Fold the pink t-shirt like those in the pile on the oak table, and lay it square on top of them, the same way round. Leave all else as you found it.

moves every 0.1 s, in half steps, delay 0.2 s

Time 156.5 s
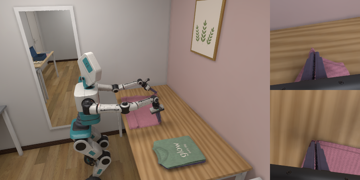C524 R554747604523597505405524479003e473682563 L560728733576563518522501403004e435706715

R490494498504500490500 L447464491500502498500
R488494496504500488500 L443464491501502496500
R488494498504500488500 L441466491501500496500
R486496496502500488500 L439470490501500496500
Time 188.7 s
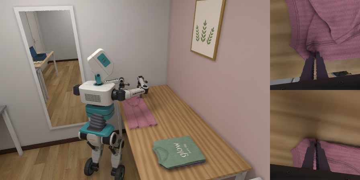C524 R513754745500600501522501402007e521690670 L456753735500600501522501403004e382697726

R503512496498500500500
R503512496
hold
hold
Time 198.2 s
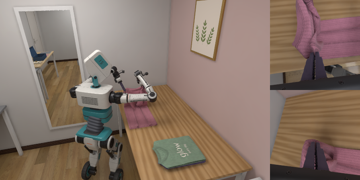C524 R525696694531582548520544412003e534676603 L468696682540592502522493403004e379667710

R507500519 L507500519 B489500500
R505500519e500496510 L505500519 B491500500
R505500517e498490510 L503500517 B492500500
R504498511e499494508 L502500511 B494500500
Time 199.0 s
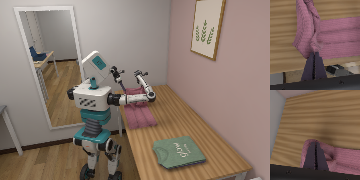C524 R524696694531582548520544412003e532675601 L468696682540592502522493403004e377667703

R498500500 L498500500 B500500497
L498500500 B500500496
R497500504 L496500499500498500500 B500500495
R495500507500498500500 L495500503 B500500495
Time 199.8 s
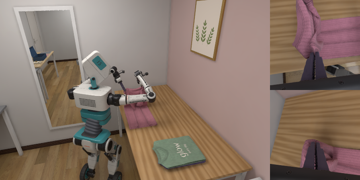C524 R525696693531582547519544412003e532675600 L468696681540592502521493402004e378667705

R490498515502496500500 L491500509 B500500490
R489498517500496500500 L490500511500496500500 B500500489
R489500518500496500500 L490500511 B500500488
R487500520500496500500 L488500510500496502500 B500500487
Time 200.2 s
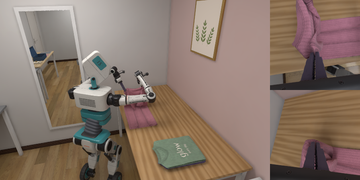C524 R526696692531582548518544412003e532675598 L469696681540592502520493402004e380667706

R487500520500496500500 L488500512500494500500 B500500486
R486500524502494500500 L488498514500494500500 B500500485
R484500526502494500500 L486500514500496500500 B500500485
R482500525500494500500 L486500514500494500500 B500500484
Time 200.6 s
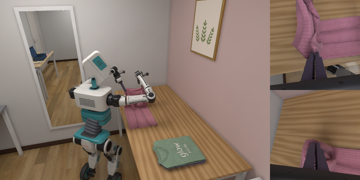C524 R526696691532582547517544412003e531675597 L469696680540592502520493402004e382668708

R481498527500494498500 L483500516500494500500 B500500483
R481498529500494498500 L483500516500494500500 B500500482
R481500529502494500500 L483500518500494502500 B500500482
R481500531502494500500 L481500519500494502500 B500500481
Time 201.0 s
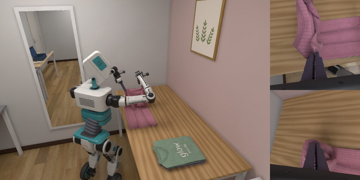C524 R527696690532582547517544412003e530675596 L470696680540592501519493402004e384668711

R481500533500492500500 L481500517498492500500 B500500481
R478498535500492500500 L481500519498492500500 B500500480
R476498537502492500500 L480500521500492500500 B500500479
R476500537502492500500 L480500521500492500500 B500500478
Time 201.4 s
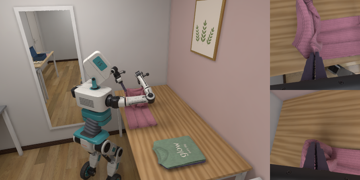C524 R527696689532582547517544412003e529675595 L470696679540592501519493402004e386669714

R476500537500492500500 L479500519500492500500e476494512 B500500478
R476500539500492500500e495490534 L478500523500492500500e476494512 B500500478
R475498541502492498500 L476498523500492500500 B500500477
R475500541502492500500 L476500523500492502500 B500500477
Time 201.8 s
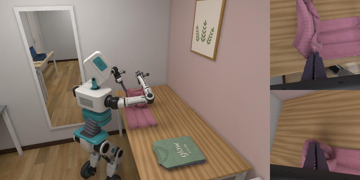C524 R528696689532582546516544411003e527674593 L470696679540592501518493402004e388668717

R473500540500490500500 L476500523500492502500 B500500477
R473500542500490500500 L476500525500490500500 B500500476
R473498544502492498500 L476500525500490500500 B500500476
R473500542502492500500 L476500523500492500500 B500500476
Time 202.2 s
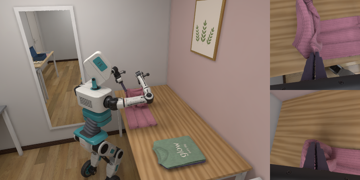C524 R528696688532582546516544411003e525673591 L470696679540592500517493402004e392669720

R473500544500490500500 L476500525500492502500 B500500475
R473500544500490500500 L476500526500490502500 B500500475
R473500544502490500500 L476500526500490500500 B500500475
R470500546502490500500 L476500526500490500500 B500500475
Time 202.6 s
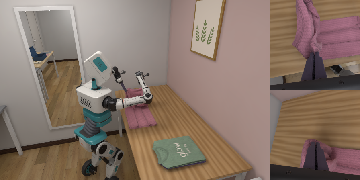C524 R528696688533582546516544411003e522673590 L471696678539592500517493402004e395670723

R470500546500490500500e490490537 L476500525500490500500 B500500475
R472500546500490498500 L474500524500490500500 B500500475
R472498546502490498500 L474500526500490500500 B500500475
R470500546502490500500 L476500526500490502500 B500500475
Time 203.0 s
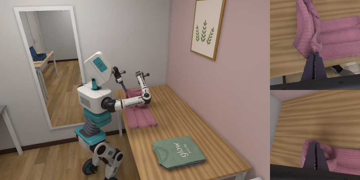C524 R528696687533582546515544411003e519671589 L471696678540592500517493402004e399671726

R470500546500490500500 L476500526500490502500 B500500475
R472498546500490500500 L474500526500490500500 B500500475
R472498546502490500500 L474500526500490500500 B500500475
R470500546502490500500 L476500526500490500500 B500500476
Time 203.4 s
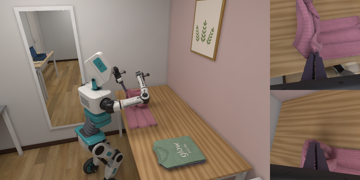C524 R529696687533582546515544411003e515671588 L471696678539592500517493402004e403671728

R471500544500492498500 L476500526500490500500 B500500476
R473500544500492498500 L476500526500492500500 B500500476
R473498544500490500500e487488532 L476500525500492502500 B500500477
R473500544502490500500 L476500525500490502500 B500500477
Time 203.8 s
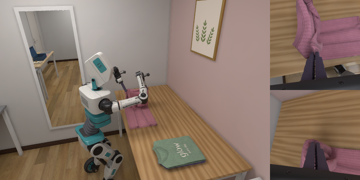C524 R528696687533582546515544411003e511670587 L471696678540592500517493402004e406672731

R473498542502490500500 L476498525500490500500 B500500477
R473500542500490500500 L476498523500490500500 B500500478
R475500543500492500500 L476500523500492500500 B500500479
R475500541502492500500 L476502525500492500500 B500500479
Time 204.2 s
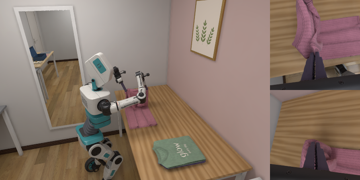C524 R528696687533582547516544412003e507669586 L471696678540592500517493402004e410673732

R476498539502492498500 L478500523500492500500 B500500479
R476500537500492500500 L480500521500492502500 B500500480
R476500539500492500500 L480500521500492502500 B500500481
R478500539500492500500 L478500521500492500500 B500500481
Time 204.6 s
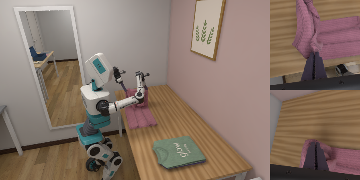C524 R528696687533582547516544412003e503669586 L471696678540592500517493402004e412673734

R478498537502492498500 L478500521500492500500e471494514 B500500482
R479498533502492498500 L481500519500492500500 B500500483
R479500533500494500500 L483500518500492500500 B500500483
R481502531500494500500 L483500518500494500500 B500500484
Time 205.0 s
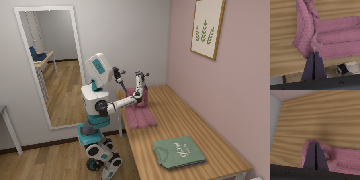C524 R528696688533582547516544412003e500668587 L470696679540592500518493402004e414672736

R481500531500494500500 L483500518500494500500 B500500485
R481500529500494500500 L483500518500494500500 B500500486
R483498530502494500500 L483500518500494502500 B500500486
R484498526502494500500 L485500516500494502500 B500500487
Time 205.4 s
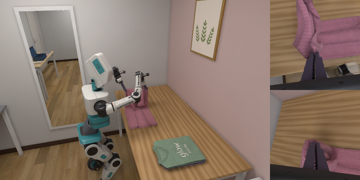C524 R528696689533582546516544411003e496667588 L470696679540592501518493402004e416673737

R484500524500494500500 L486500514500494500500 B500500488
R486500524 L486500512500494500500 B500500490
R486500524500496498500 L488500512500496500500 B500500491
R487498520500496498500 L490498513500496500500 B500500491
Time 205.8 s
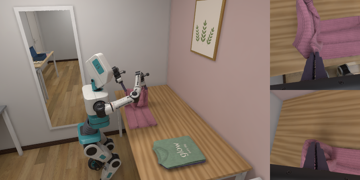C524 R527696689532582547517544412003e493667589 L470696679540592501519493402004e417673738

R489498517502496500500e494492509 L490498511500496500500 B500500492
R492498515502496500500 L491500509 B500500493
R492500515500496500500 L493500507500498500500 B500500494
R492502515 L493500507500496500500 B500500495
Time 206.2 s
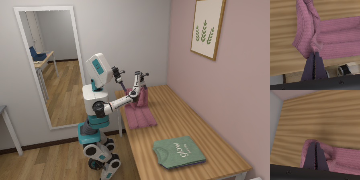C524 R527696690532582547517544412003e491666589 L469696680540592501519493402004e418673738

R492500511500498500500 L493500507 B500500496
R495500507 L493500505500498500500 B500500497
R495500507 L495500503 B500500497
R495500507500498500500 L497500504
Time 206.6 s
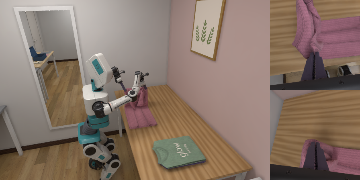C524 R526696691532582547518544412003e489666590 L469696680540592501519493402004e418673739

R497498506 L497500504500498500500
R497498506 L495500503
hold
R500500502
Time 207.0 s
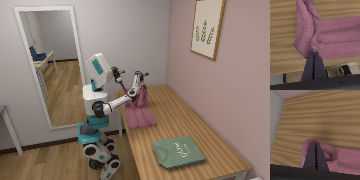C524 R526696692531582547518544412003e488666591 L469696681540592502520493402004e417673739

hold
hold
hold
hold
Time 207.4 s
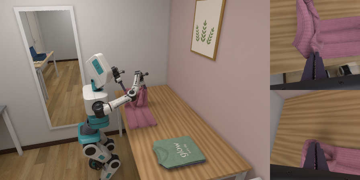C524 R526696692532582547518544412003e488666591 L468696681540592502520493402004e417673739

hold
hold
hold
hold
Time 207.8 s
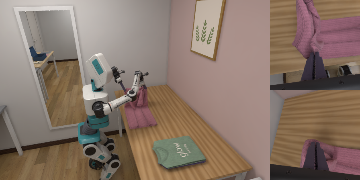C524 R525696692532582547518544412003e488666591 L468696681540592502520493402004e417673739

hold
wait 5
R501498492 L501498492500500502500
R503496484498498502500 L503496484501500504500e518482491
R503496478497498504500 L504496476503500505500e523470485
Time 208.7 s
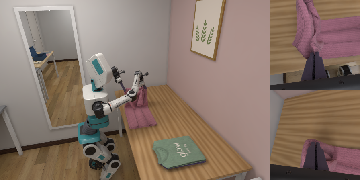C524 R525696692532582547518544412003e489666590 L468696680539592502520493402004e418673739

R504496476497498504500 L502496474503500505500e527472482
R504498476497496504500 L502496472501500506500e525474484
R504498472495496503500 L505498470501498506500e521464481
R505500468495496505500 L505500466501498506500e522460477
